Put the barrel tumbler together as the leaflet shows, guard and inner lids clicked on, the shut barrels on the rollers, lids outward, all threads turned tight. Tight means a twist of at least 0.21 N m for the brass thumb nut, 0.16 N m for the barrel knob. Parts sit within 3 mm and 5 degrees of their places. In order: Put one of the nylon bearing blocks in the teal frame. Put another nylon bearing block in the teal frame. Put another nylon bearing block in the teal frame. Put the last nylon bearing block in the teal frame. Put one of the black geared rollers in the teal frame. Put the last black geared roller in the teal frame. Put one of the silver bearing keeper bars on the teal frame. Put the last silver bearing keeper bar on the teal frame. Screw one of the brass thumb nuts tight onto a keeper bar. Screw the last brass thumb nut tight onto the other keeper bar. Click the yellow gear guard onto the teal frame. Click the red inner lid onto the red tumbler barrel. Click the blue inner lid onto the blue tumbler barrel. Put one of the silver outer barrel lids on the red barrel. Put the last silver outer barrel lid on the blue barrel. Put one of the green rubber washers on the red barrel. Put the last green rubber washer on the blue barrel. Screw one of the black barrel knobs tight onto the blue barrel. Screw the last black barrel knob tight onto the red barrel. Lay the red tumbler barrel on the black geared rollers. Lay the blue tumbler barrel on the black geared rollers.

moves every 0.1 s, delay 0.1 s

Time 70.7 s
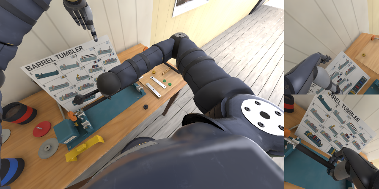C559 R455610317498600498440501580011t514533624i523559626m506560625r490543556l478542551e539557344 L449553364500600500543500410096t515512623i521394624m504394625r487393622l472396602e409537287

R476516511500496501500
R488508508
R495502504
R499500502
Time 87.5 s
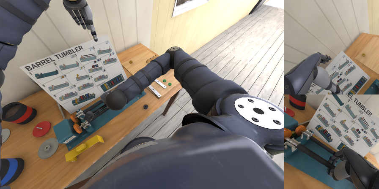C559 R458623307497600497435500576011t514534624i523560625m506560625r490543556l478542551e538570342 L449553364500600500543500410096t515512623i521394624m504394625r487393622l472396602e409537287

R499506499
R500506498501500499500
R500503499501500499500
hold
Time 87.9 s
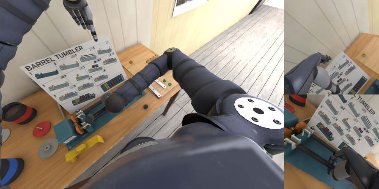C559 R458626307499600499436500576011t514534624i524560625m506560625r490543556l478542551e535571341 L449553364500600500543500410096t515512623i521394624m504394625r487393622l472396602e409537287

hold
R499499498
R497499497
hold
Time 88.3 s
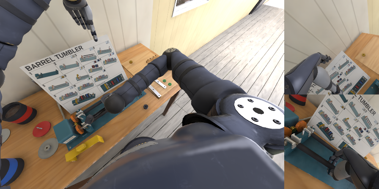C559 R458626307499600500436500577011t514534624i524560625m506560625r490543556l478542551e535571341 L449553364500600500543500410096t515512623i521394624m504394625r487393622l472396602e409537287

hold
hold
hold
R500500500t500512496i499495498m500493497
Rt499500500i500499500m500499500
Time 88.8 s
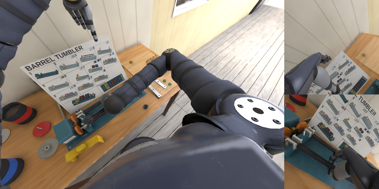C559 R457626306499600500436500577011t514534624i524560625m506560625r490543556l478542551e534572341 L449553364500600500543500410096t515512623i521394624m504394625r487393622l472396602e409537287

Rt500499500i500502500m500502500
Rt500498500i500503500m500503500
Rt500497500i500504500m500504500
Rt500492500i500508500m500507500r500499502l500499501
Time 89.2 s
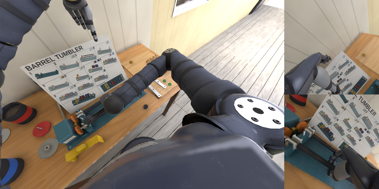C559 R457626306499600500436500576017t514531624i523563625m506563625r490543556l478542551e534572341 L449553364500600500543500410096t515512623i521394624m504394625r487393622l472396602e409537287

Rt501490500i500509500m500510500r500500504l501498505
Ri500507500r500499503l500499504
Ri500504500r500498506l501498504
Rl501499504
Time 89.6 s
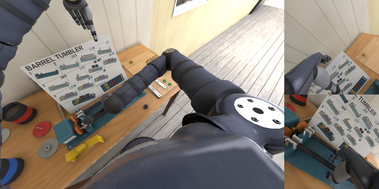C559 R457626306499600500436500576036t515521624i524572625m506573625r490542560l478540555e534572341 L449553364500600500543500410096t515512623i521394624m504394625r487393622l472396602e409537287

R500499500r500501503l501499504
Rr500500502
Rr500500502
R500499500l500500501
R500493500
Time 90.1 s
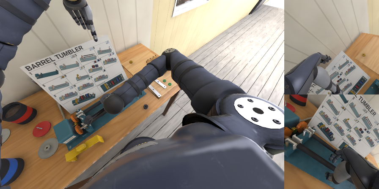C559 R457626306499600500436500576038t515520624i524573625m506573625r490541565l479539559e534572341 L449553364500600500543500410096t515512623i521394624m504394625r487393622l472396602e409537287

R500484499
R501475499
R500467499e497480504
R500471500e496479503
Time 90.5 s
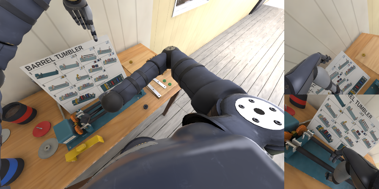C559 R457620306499600500436500576038t515520624i524573625m506573625r490541566l479539559e534569342 L449553364500600500543500410096t515512623i521394624m504394625r487393622l472396602e409537287

R500486500e498490501
hold
hold
hold
